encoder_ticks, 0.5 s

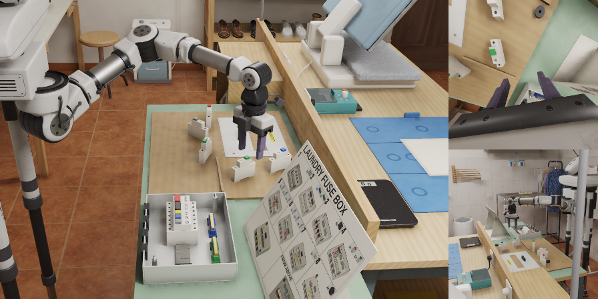R joints -48 111 94 91 69 85 -79, 782 15 159, 0 0 -100, 62 -79 0, 58. Torso joints 651. Base. Camera 555 -1221 881, 11 86 -50, 99 -10 4
1497,3310,3120,3088,2835,3021,1144,58,651,0,0,2048

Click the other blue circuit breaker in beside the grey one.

1558,3302,3207,2829,2811,3031,828,58,651,0,0,2048
